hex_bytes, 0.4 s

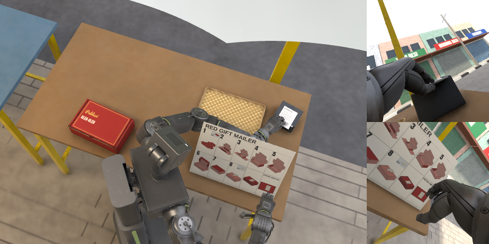R 405 1588 417, 9 98 19, 43 -21 88, 50, tips 13 8 105, 17 71 105, 4 71 105, -11 71 102, -22 70 93. L 572 1651 843, 74 50 45, -29 84 -45, 2, tips 13 -28 104, 17 -41 105, 3 -45 105, -11 -45 103, -23 -43 92. Base. Camera 2533, 4 89 45, 100 -4 0

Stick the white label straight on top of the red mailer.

7FD8048038008008006168008008008008008008008008008008008008008008008366A46CC800800800FFF80E7B47EC7F48357F27FD8267F48008008007FD8117F6800800800
